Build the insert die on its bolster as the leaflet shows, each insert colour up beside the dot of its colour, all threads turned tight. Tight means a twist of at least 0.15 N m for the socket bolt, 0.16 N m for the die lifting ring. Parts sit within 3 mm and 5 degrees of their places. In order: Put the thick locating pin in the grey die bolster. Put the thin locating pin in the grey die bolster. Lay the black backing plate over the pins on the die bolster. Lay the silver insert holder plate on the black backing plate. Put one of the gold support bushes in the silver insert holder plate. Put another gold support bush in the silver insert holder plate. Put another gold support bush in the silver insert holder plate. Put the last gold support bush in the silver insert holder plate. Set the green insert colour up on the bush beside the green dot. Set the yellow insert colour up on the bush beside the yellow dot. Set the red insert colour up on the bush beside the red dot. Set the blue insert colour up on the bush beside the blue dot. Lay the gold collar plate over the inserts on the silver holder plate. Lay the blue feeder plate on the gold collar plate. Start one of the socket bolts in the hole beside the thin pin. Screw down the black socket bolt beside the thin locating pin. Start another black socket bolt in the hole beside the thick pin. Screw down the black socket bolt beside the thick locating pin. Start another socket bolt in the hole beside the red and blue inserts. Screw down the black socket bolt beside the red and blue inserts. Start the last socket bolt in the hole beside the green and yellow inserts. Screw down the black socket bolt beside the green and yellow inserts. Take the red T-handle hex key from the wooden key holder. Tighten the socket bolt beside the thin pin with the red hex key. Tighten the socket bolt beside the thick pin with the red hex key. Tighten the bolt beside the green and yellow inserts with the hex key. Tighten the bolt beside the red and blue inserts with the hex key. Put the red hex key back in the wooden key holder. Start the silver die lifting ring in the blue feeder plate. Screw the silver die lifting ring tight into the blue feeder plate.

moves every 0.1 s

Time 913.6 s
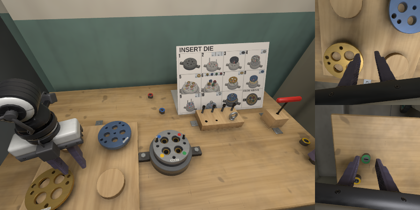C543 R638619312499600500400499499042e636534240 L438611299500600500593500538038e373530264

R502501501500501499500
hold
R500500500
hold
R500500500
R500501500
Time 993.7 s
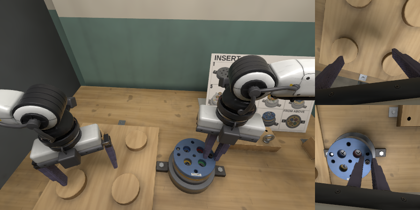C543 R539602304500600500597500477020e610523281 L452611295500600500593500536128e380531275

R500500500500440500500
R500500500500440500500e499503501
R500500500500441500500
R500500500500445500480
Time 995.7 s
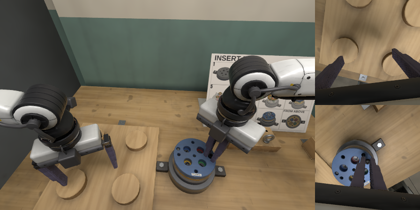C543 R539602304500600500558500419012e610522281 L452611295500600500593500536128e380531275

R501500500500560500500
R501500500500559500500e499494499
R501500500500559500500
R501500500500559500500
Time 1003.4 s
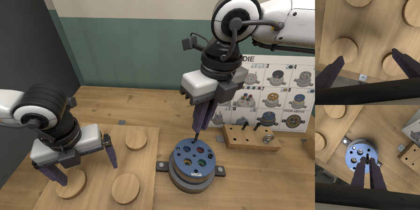C543 R527582312500600500586500551012e599517287 L452611295500600500593500536128e380531275

R469501480499452500500e478503513
R473502484499458500500e482502510
R481507489500471501500
R490510493500484501500
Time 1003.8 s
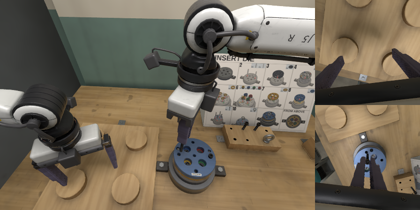C543 R517584306500600500548500588012e591519292 L452611295500600500593500536128e380531275

R496507497
R499503500500499500500
hold
hold
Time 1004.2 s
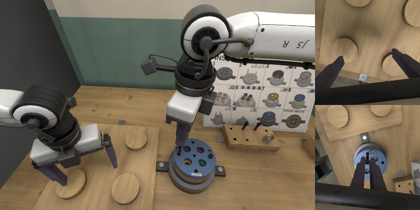C543 R516585306500600500545500589012e590520293 L452611295500600500593500536128e380531275

R500500500500496500500
R500500500500492500500
R500503501500491500500
R500507501500492500500
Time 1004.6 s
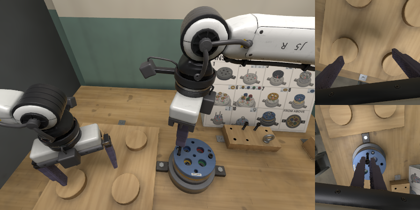C543 R516586306500600500535500594012e590521293 L452611295500600500593500536128e380531275

R500513500
R500518500
R500521500
R500521500
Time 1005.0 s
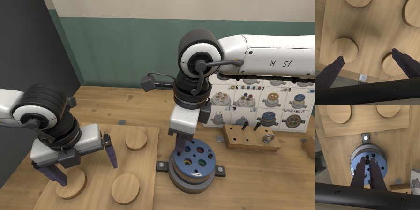C543 R516593306500600500533500595012e590525294 L452611295500600500593500536128e380531275

R500520500
R500519500
R500515500
R500509500
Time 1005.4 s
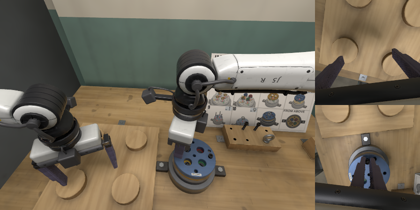C543 R516601306500600500533500595012e590529294 L452611295500600500593500536128e380531275

R500504500
hold
hold
R501501500500525500500e501495499
R501501500500549500500
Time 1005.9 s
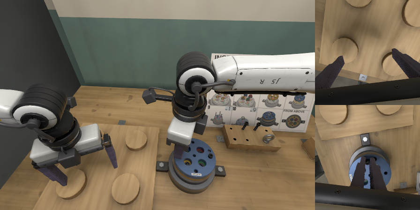C543 R516602306500600500537500593012e590528294 L452611295500600500593500536128e380531275

R501501500500558500500
R501501500500559500500
R501501500500559500500
R501501500500559500500e500494499
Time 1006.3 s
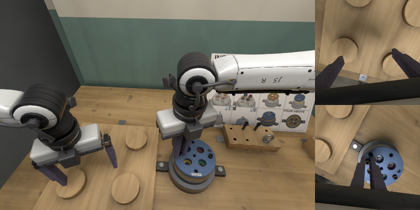C543 R516602306500600500598500521012e590527294 L452611295500600500593500536128e380531275

R500501500500560500500
R500501499500560500500
R500501499500559500500
R500501499500559500500e498495500
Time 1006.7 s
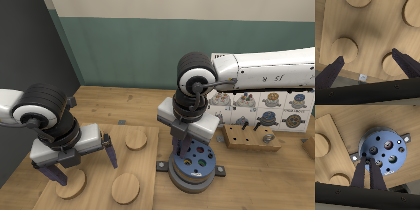C543 R516602306500600500577500436012e590525294 L452611295500600500593500536128e380531275

R499501499500559500500
R499501500500559501500
R499501500500559501500e498493499
R499501500500559500500
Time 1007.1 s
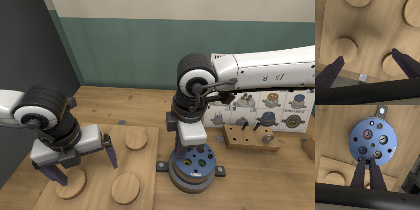C543 R516602306500600500499500400012e589523293 L452611295500600500593500536128e380531275

R499501500500559500500
R499501500500559501500
R499501501500559501500e498493499
R499501501500559500500
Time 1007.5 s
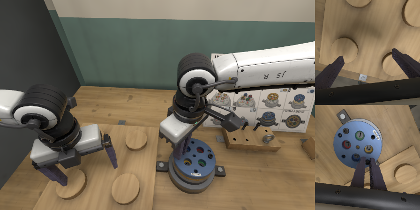C543 R516602306500600500421500438012e589520293 L452611295500600500593500536128e380531275

R499501501500559500500
R499501501500559500500
R499501501500559500500e495492499
R499501501500560500500
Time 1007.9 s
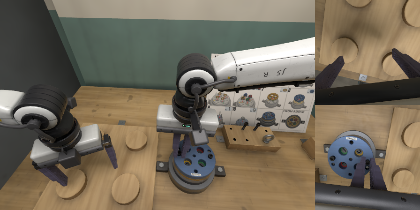C543 R516602306500600500403500522012e588517293 L452611295500600500593500536128e380531275

R500501502500560500500
R500501502500559500500
R500501502500559500500e495489498
R500501501500555499510
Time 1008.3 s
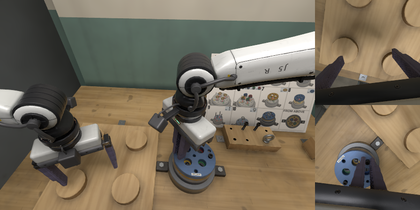C543 R516602306500600500447500585012e587513292 L452611295500600500593500536128e380531275

R500501501500534499508
R500501501500512500500
hold
hold
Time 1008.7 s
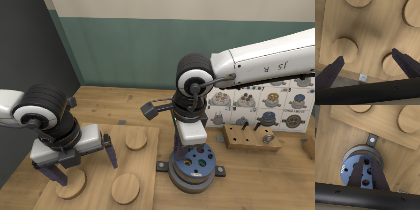C543 R516602306500600500486500599020e586511291 L452611295500600500593500536128e380531275

R500500500
hold
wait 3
R500500500500475500500
R500500500500451500500
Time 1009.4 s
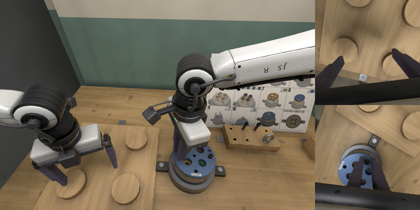C543 R516602306500600500461500592020e586512292 L452611295500600500593500536128e380531275

R500500500500442500500
R500500500500441500500
R500500500501441500500
R500500500501441500500e502506501
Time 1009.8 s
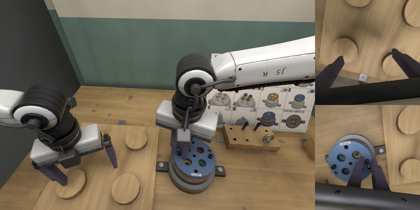C543 R516602306500600500404500528020e588517293 L452611295500600500593500536128e380531275

R501500500500441500500
R500500500500441500500
R500500500500441500500
R500500500500440500500e500505501
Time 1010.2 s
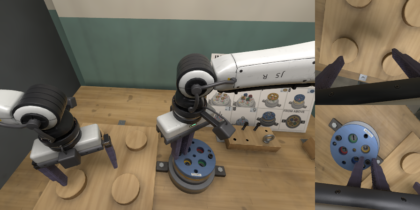C543 R516602306500600500418500443020e589520293 L452611295500600500593500536128e380531275

R500500500500440500500
R500500500500441500500
R500500500500441500500
R500500500500441500500
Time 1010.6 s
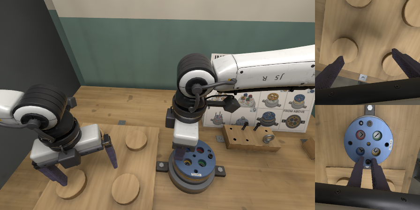C543 R516602306500600500493500400020e590523293 L452611295500600500593500536128e380531275

R500500499500441500500e501503500
R500500500500441500500
R500500500500441500500
R500500500500441500500
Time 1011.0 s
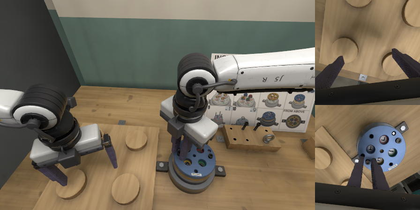C543 R516602306499600500573500432020e590525294 L452611295500600500593500536128e380531275

R500500500500441500500
R500500500500441499500e499502501
R501500500500441499500
R500500500500440500500
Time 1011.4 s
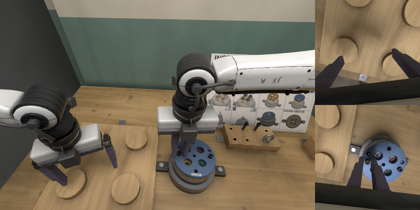C543 R516602306500600500599500515020e590527294 L452611295500600500593500536128e380531275

R500500500500441500500
R500500500500441500500e501501500
R500500500500441500500
R500500500500445500480
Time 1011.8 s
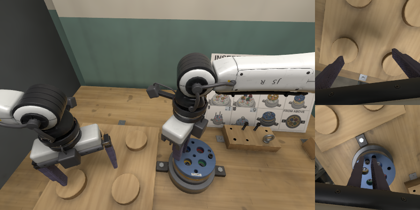C543 R516602306500600500551500586020e590528294 L452611295500600500593500536128e380531275

R500500500500465500500
hold
hold
hold
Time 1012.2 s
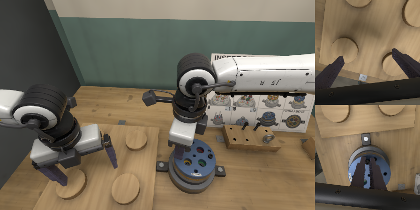C543 R516602306500600500533500595012e590529294 L452611295500600500593500536128e380531275

hold
R500500500500504500500
R500500500500525500500
R500500500500547500500
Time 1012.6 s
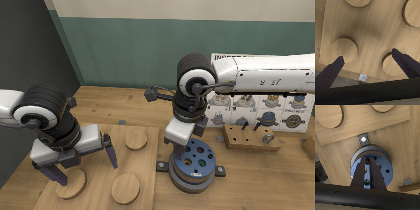C543 R516602306500600500556500583012e590529294 L452611295500600500593500536128e380531275

R500500500500557500500e498495500
R500500500500559500500
R500500500500559500500
R500500500500559500500e500494499
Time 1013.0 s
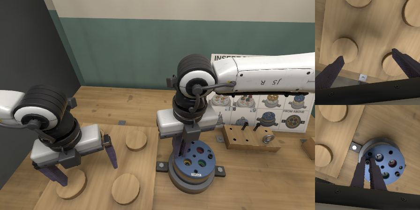C543 R516603306500600500600500509012e590528294 L452611295500600500593500536128e380531275

R500500500500559500500
R500500500500559500500
R500500500500559500500
R500500500500559500500e500493499
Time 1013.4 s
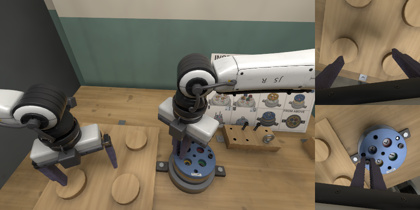C543 R516602306500600500570500428012e590526294 L452611295500600500593500536128e380531275

R500500500500559500500
R500500500500559500500
R500500500500559500500
R500500500500559500500e499493499
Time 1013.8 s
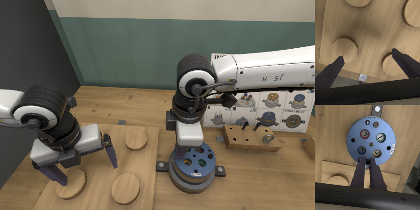C543 R516602306500600500488500401012e589523294 L452611295500600500593500536128e380531275

R500500500500560500500
R500500500500560500500
R500500500500559500500e499492499
R500500500500559500500
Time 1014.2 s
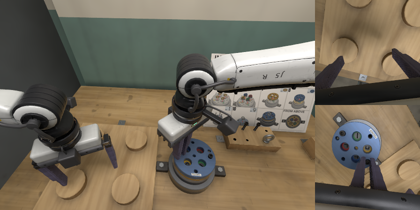C543 R516603306500600500415500447012e589520293 L452611295500600500593500536128e380531275

R500500500500559500500
R500500500500559500500
R500500500500559500500e498491498
R500500500500559500500
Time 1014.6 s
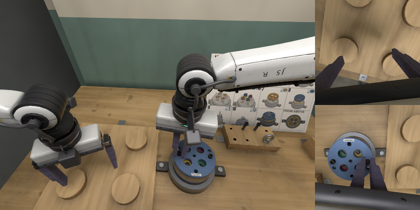C543 R516602306500600500406500533012e588517293 L452611295500600500593500536128e380531275

R500500500500559500500
R500500500500559500500
R500500500500559500500
R500500500500555500510e498488497
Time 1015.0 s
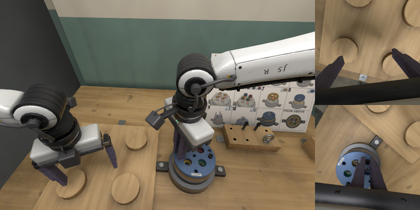C543 R516602306500600500466500594012e587514292 L452611295500600500593500536128e380531275

R500500500500535500508
hold
hold
hold
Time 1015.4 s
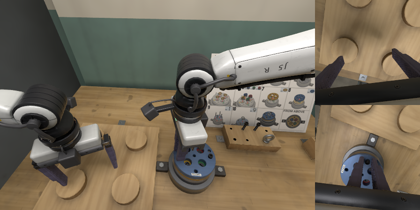C543 R516602306500600500486500599020e586512291 L452611295500600500593500536128e380531275

hold
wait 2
R500500500500476500500
R500500500500451500500
R500500500500442500500
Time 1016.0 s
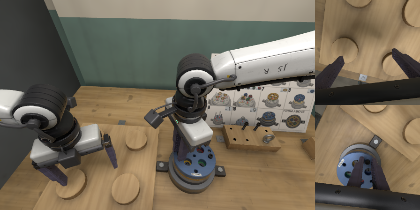C543 R516602306500600500452500588020e587514292 L452611295500600500593500536128e380531275

R500500500501441500500
R500500500501440500500
R500500500500441500500
R501500501500441500500e501506501
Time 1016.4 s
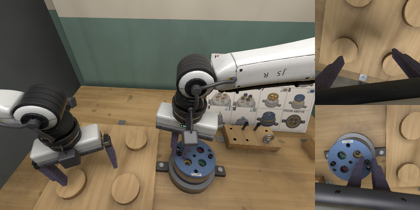C543 R516602306500600500402500517020e588518293 L452611295500600500593500536128e380531275

R500500501500441500500
R500500500500441500500
R500500499500441500500
R500500500500441500500e500505501
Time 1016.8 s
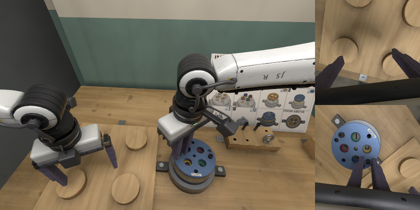C543 R516602306500600500425500434020e589521293 L452611295500600500593500536128e380531275

R500500500500441500500
R500500500500440500500
R500500500500440500500
R500500500500441500500e499505501
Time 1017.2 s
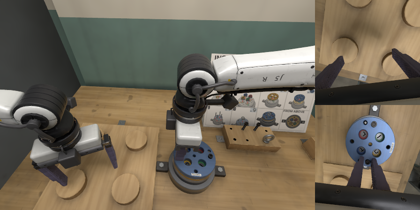C543 R516602306500600500505500400020e590524294 L452611295500600500593500536128e380531275

R500500500500441500500
R500500500500441500500
R500500500500441500500
R500500500500441500500e501502500
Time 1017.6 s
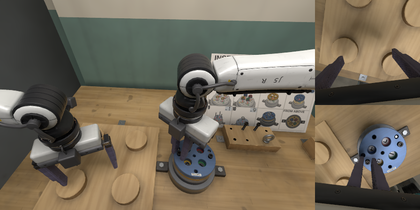C543 R516602306500600500581500441020e590526294 L452611295500600500593500536128e380531275

R500500500500441500500
R501500500500441499500
R501500500500441499500
R500500500500441500500e501502500
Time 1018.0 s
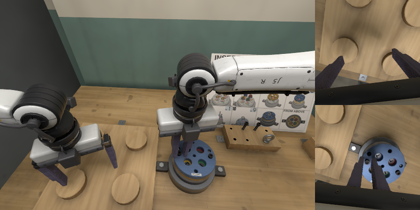C543 R517602306500600500597500526020e590528294 L452611295500600500593500536128e380531275

R500500500500441500500
R500500500500441500500
R499500500500444500480
R500500500500465500500
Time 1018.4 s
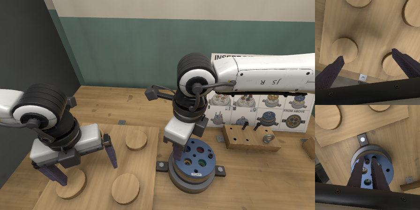C543 R516602306500600500542500591020e590529294 L452611295500600500593500536128e380531275

R500500500500488500500
hold
hold
hold
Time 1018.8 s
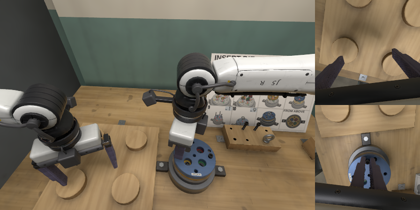C543 R516602306500600500532500595012e590530294 L452611295500600500593500536128e380531275

R500500500500504500500
R500500500500525500500
R500500500500547500500e498495500
R500500501500557500500
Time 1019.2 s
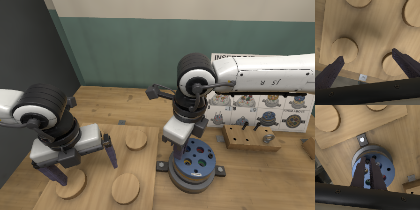C543 R516602306500600500564500577012e590529294 L452611295500600500593500536128e380531275

R500500501500559500500
R500500501500559500500e500493499
R500500501500559500500
R501500501500559500500
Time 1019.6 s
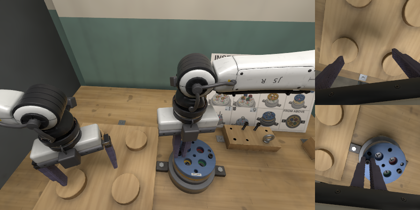C543 R516602306500600500600500499012e590526294 L452611295500600500593500536128e380531275

R501500501500560500500
R501500501500560499500
R501500501500559499500
R501500501500559500500e499493499
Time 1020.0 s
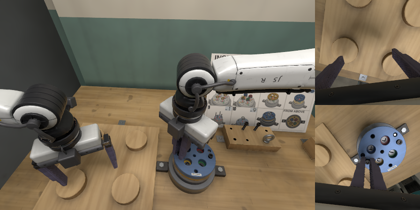C543 R516602306500600500561500421012e590525294 L452611295500600500593500536128e380531275

R501500501500559500500
R501500501500559500500
R501500500500559499500
R501500500500560499500e499492499
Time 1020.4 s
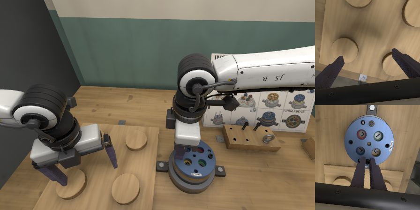C543 R516602306499600500477500403012e590523293 L452611295500600500593500536128e380531275

R501500500500560500500
R501500500500559500500
R501500500500559500500e497492499
R501500500500559499500
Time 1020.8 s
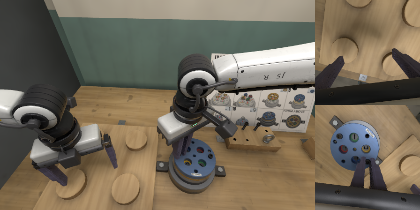C543 R516602306499600500410500457012e589520293 L452611295500600500593500536128e380531275

R501500500500559499500
R501500500500559500500
R501500500500559500500e497490498
R500500500500559500500
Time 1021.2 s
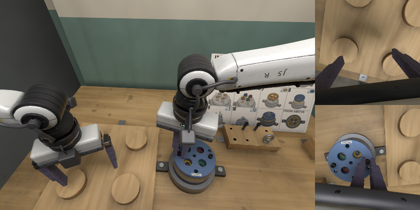C543 R516603306500600500410500544012e588517292 L452611295500600500593500536128e380531275

R500500500500559500500
R500500500500559500500
R500500500500555500510
R500500500500535500508
